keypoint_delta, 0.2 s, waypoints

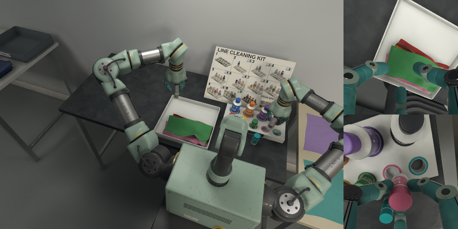R 502 841 666, 6 100 4, 39 1 -92, 24, tips 0 -21 145, 17 9 146, -18 9 146. L 21 727 768, 1 100 8, 82 -5 57, 42, tips 0 29 147, 25 -14 146, -25 -14 147. Base. Camera 946, 0 76 65, 100 0 0

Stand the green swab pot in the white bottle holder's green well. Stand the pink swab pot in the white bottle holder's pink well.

R490505509507501487495500515t499515493i489491494m514488492 L470495508496501501499500497i500500500m500500500 B500500500
